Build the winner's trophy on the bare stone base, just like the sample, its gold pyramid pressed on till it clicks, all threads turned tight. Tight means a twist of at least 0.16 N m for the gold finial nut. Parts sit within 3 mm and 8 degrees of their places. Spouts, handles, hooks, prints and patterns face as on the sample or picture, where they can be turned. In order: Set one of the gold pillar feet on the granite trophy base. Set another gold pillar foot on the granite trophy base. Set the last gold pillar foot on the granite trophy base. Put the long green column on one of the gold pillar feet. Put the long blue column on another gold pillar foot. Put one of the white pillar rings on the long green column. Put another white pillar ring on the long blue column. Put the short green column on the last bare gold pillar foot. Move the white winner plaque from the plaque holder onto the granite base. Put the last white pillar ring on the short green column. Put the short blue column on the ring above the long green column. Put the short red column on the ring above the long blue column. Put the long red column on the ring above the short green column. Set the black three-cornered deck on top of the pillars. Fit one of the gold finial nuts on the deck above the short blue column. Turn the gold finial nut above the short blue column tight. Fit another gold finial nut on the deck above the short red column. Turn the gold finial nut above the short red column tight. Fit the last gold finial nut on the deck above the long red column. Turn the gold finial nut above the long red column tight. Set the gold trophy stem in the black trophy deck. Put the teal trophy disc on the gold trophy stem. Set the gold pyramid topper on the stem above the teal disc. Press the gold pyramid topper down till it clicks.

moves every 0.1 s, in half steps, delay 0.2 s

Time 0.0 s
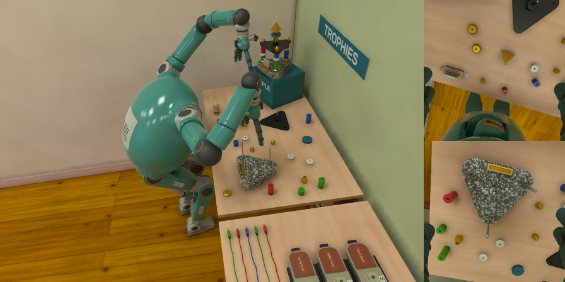C542 R519701483500600499464501593126t500425646i512574647m488574647e477677432 L520679591500600500537500407126t500575645i512426647m488426647e474645646

hold
L500502500
R500502500e496494498 Le501496503
Re493486496 Le500490504
Re489480496 Le499486506
R500502500e487474495 L502504501e499484506
Re487470495 Le498478508
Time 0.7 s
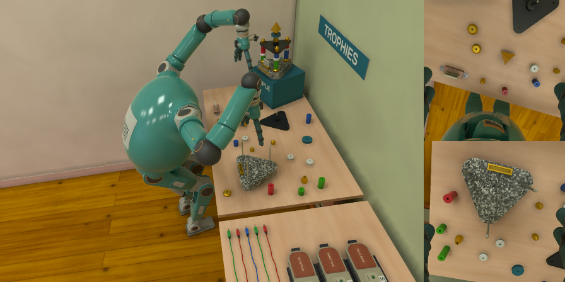C542 R519701483500600499464501593126t500425646i512574647m488574647e476674432 L520679591501600500537500407126t500575645i512426647m488426647e474643646

R502502501e487466495 L500502500e498474508
R502502501e485462494 Le498474508
Re487460495 Le496472507
Re487458495 Le497470505
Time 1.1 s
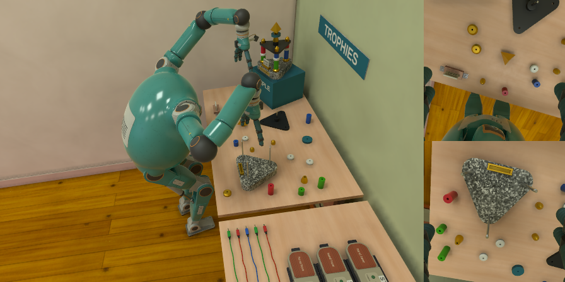C542 R519701483500600499464501593126t500425646i512574647m488574647e473667431 L520680591500600500537500407126t500575645i512426647m488426647e474638648

Re489456496 Le495470504
Re490458497 Le495470502
R500500500e492462498 L500500500e495474502
Re495466497 Le496478500
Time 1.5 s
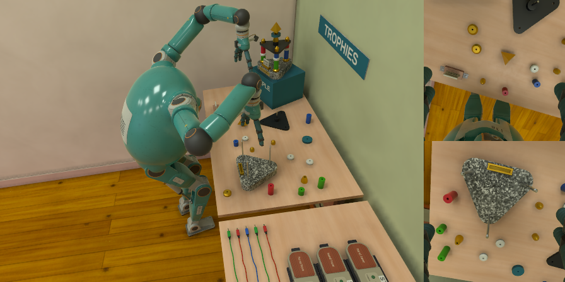C542 R519701483500600499464501593126t500425646i512574647m488574647e470657430 L520680591501600500537500407126t500575645i512426647m488426647e473631649

R501498498e496474498 L498498499e494480499
Re497480501 Le494486499
hold
hold
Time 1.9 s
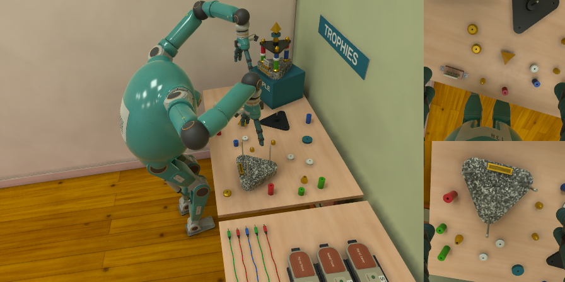C542 R519701482499600499464501593126t500425646i512574647m488574647e469651429 L520679591500600500537500407126t500575645i512426647m488426647e472626648

hold
hold
hold
hold
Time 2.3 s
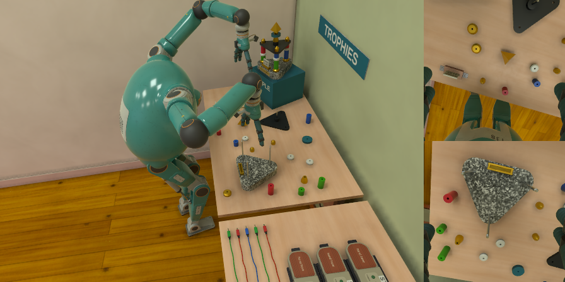C542 R519701483500600499464501593126t500425646i512574647m488574647e469651429 L520680591500600500537500407126t500575645i512426647m488426647e472626648

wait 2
R500500500
R502502501
R501502503502498501500
R501502503502496501500e504508497
R504504502503494499500e505512498
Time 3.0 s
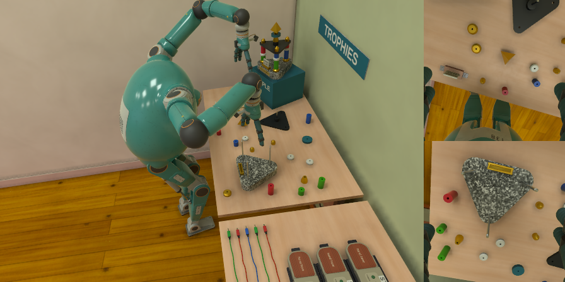C542 R519701483500600500463500593126t500425646i512574647m488574647e469651429 L520679591500600500537500407126t500575645i512426647m488426647e472626648

R504504502503494499500e504512497
R503506504504494502500e505512498
R504506505504494502500e507512499
R506506506504492502500e507510499
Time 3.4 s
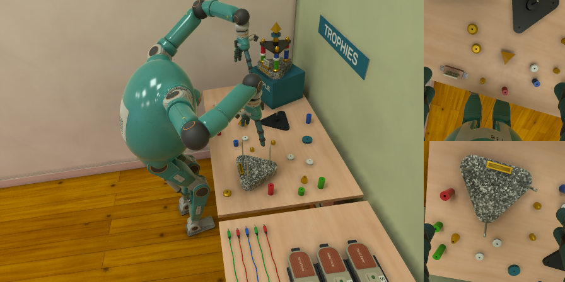C542 R520702483499600502459498591126t500425646i512574647m488574647e470654429 L520679591500600500537500407126t500575645i512426647m488426647e472626648

R506506506504490500500e507514499
R506508506504490500500e508520498
R508510507506490501500e508520498
R509508509506488501500e512514502
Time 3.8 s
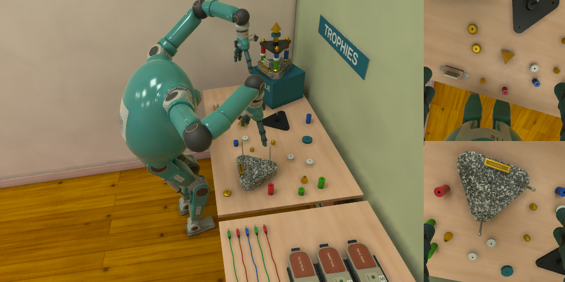C542 R521704485498600505454495588126t500425646i512574647m488574647e472657429 L520679591500600500537500407126t500575645i512426647m488426647e472626648

R508508511504488500500e512514502
R508510511504488500500e514516503
R509510512506486501500e515522501
R511508513506484501500e519520503 L500498500
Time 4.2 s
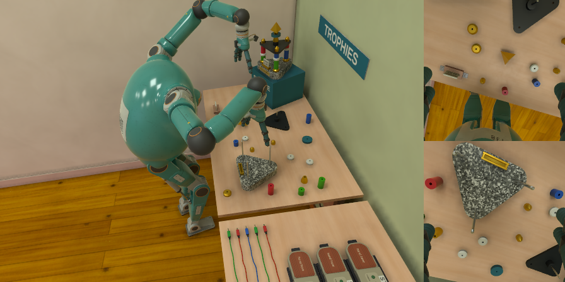C542 R523706487497600508446491584126t500425646i512574647m488574647e475660429 L520680591500600500537500407126t500575645i512426647m488426647e472626648

R512508516504484500500e520520504
R512508516504482500500e523516508
R512508516504482500500e521516507
R513508518504482500500e523514508
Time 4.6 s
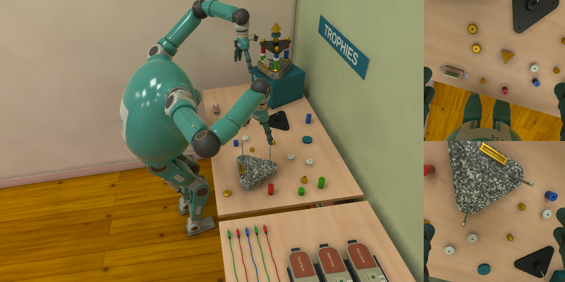C542 R525708490495599512436487576126t500425646i512574647m488574647e479665430 L520679591500600500537500407126t500575645i512426647m488426647e472626648

R514506519504480500500e523512508
R514506519504480500500e526510512
R514506519503480499500e526510512
R514502519504480497500e524512511
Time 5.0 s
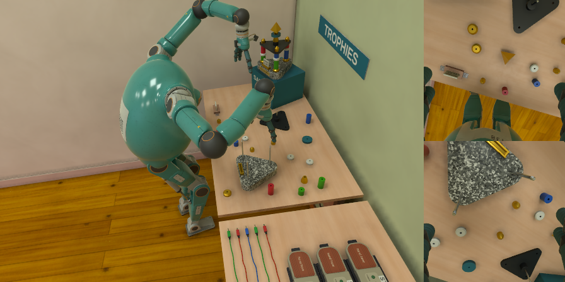C542 R528710494492599515426484565126t500425646i512574647m488574647e485667432 L520679591500600500537500407126t500575645i512426647m488426647e472626648

R516500520504480497500e526504514
R516500520503478499500e528502515
R516498520501478498500e526500514
R517498519502480496500e525500516
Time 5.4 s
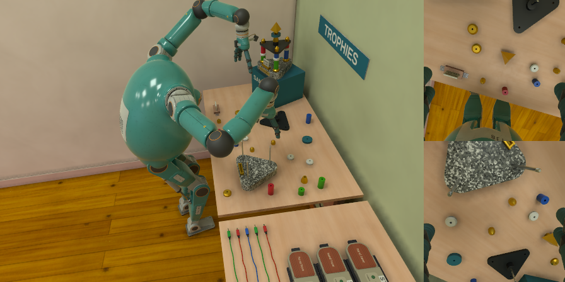C542 R532710499491598516416484552126t500425646i512574647m488574647e490668435 L520679591501600500537500407126t500575645i512426647m488426647e471626648

R517496519502480496500e524498515
R515494518502478496500e524500515
R515492518500480496500e524494518
R516494516499480497500e523490517
